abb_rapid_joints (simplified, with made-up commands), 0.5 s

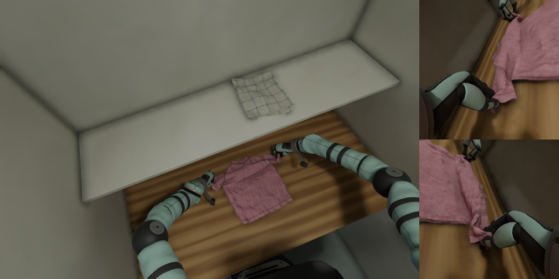R joints 57 39 -73 50 125 -35 -44, 595 -207 21, 6 7 -100, 66 74 9, 0, tips 13 33 105, 20 43 105, 2 43 105. L joints 79 36 -119 68 14 -4 97, 569 133 21, 7 -5 -100, -79 61 -8, 0, tips 14 -29 105, 19 -42 105, 4 -39 106. Torso joints 341. Base. Camera 190 138 1003, 52 -5 -85, -28 -95 -11
T_ROB_R: MoveAbsJ [56.7,39.3,-72.9,50.1,125.1,-34.9,-44.1], v10, fine, tool0;
T_ROB_R: g_MoveTo 0.0;
T_ROB_R: Set_thumb [12.6,32.5,105.4];
T_ROB_R: Set_index [20.4,42.6,105.4];
T_ROB_R: Set_middle [2.5,43.4,105.1];
T_ROB_L: MoveAbsJ [78.9,36.0,-119.0,68.5,13.7,-4.3,97.4], v10, fine, tool0;
T_ROB_L: g_MoveTo 0.0;
T_ROB_L: Set_thumb [13.7,-29.3,105.4];
T_ROB_L: Set_index [18.9,-41.6,105.4];
T_ROB_L: Set_middle [4.5,-39.5,105.9];
Set_torso [341.1];
Set_base [0.0,0.0,0.0];

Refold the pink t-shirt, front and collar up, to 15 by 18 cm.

T_ROB_R: MoveAbsJ [56.3,39.9,-72.8,50.9,125.0,-34.7,-44.2], v10, fine, tool0;
T_ROB_R: Set_thumb [14.6,52.5,96.4];
T_ROB_R: Set_index [16.5,33.6,100.4];
T_ROB_R: Set_middle [3.5,39.4,102.1];
T_ROB_L: MoveAbsJ [78.7,36.1,-118.7,68.7,13.6,-4.5,97.3], v10, fine, tool0;
T_ROB_L: Set_thumb [15.4,-55.2,94.0];
T_ROB_L: Set_index [16.0,-24.7,96.7];
T_ROB_L: Set_middle [4.1,-30.5,100.6];
